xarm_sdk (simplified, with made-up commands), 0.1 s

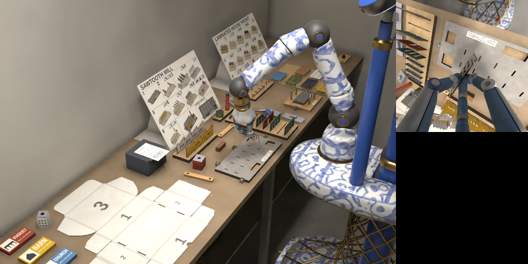R 393 131 93, 1 -36 -93, 18 92 -35, 0, tips 0 -9 147, 6 5 146, -6 5 146. Base. Camera -367 1712 1180, 45 -72 -53, -85 -53 -1
arm.set_servo_cartesian([392.5, 131.1, 92.6, -159.2, 4.1, 170.2])
arm.set_gripper_position(0)
arm.move_thumb(0.0, -8.6, 147.1)
arm.move_index(5.6, 5.1, 146.3)
arm.move_middle(-5.8, 5.2, 145.7)
base.move(0.0, 0.0, 0.0)

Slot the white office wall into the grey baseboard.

arm.set_servo_cartesian([383.3, 119.2, 74.6, -156.7, 1.7, 176.8])
arm.set_gripper_position(11)
arm.move_thumb(0.0, 7.0, 138.7)
arm.move_index(-9.3, -5.5, 136.0)
arm.move_middle(8.8, -4.5, 135.8)
base.move(-0.1, -0.1, 0.0)
